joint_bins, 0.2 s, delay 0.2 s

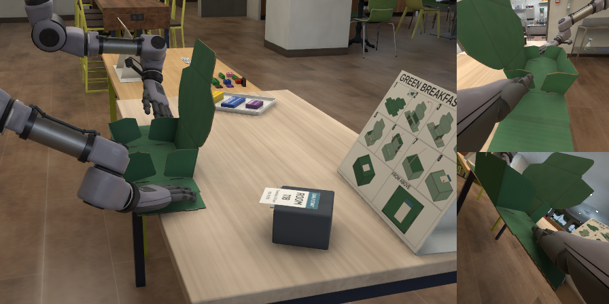R joints -20 16 81 87 -33 -91, 311 -249 756, 27 19 -94, 76 56 33, 30, tips 56 104 74, 30 143 97, 5 154 102, -20 144 98, -44 122 85. L joints 5 11 79 51 -95 -55, 336 226 847, -50 -13 -86, -43 90 11, 29, tips 55 -104 74, 30 -143 97, 5 -154 102, -20 -144 98, -44 -122 85. Torso joints 628. Base. Camera 157 -1343 1345, 26 90 -35, 96 -28 1

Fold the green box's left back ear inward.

128 128 128 128 128 128 39 128 128 128 128 128 128 128 128 128 128 129 127 128 128 128 119 118 142 119 137 145 79 128 128 128 128 128 128 128 128 128 128 128 128 128 128 128 128 128 128 128
